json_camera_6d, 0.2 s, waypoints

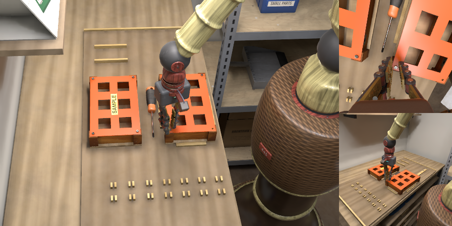R -1 34 1454, -6 65 76, 91 -28 31, 15. Base. Camera 1208, 5 -65 -75
{"arm": {"position": [-0.001, 0.034, 1.454], "rotation": [-0.415, -0.703, 0.577, 0.908, -0.282, 0.310], "gripper": 0.015}, "base": [0.000, 0.000, 0.000]}

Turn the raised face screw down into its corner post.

{"arm": {"position": [-0.003, 0.036, 1.452], "rotation": [-0.809, -0.473, 0.350, 0.586, -0.591, 0.555], "gripper": 0.015}, "base": [0.000, 0.000, 0.000]}
